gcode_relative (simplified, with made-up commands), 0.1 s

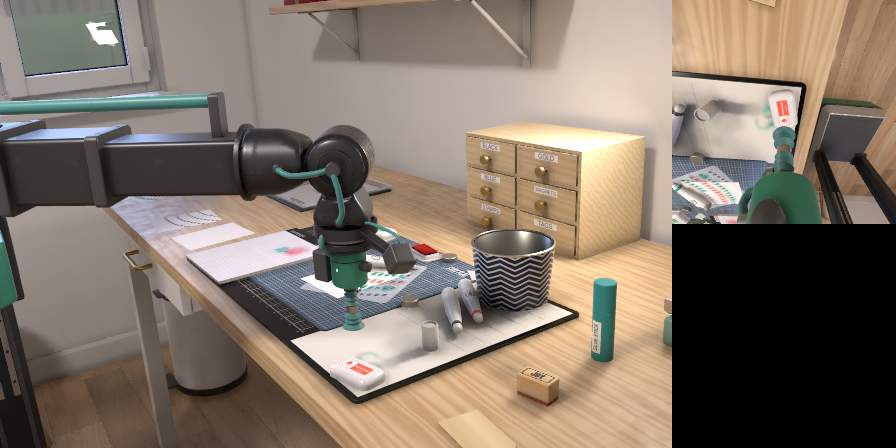R 504 541 72, 0 0 -100, 32 -95 0, 40. Camera 1117 198 415, -84 45 -30, 50 87 -8

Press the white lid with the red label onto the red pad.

G91 G1 X0.2 Y0.5 Z-14.0
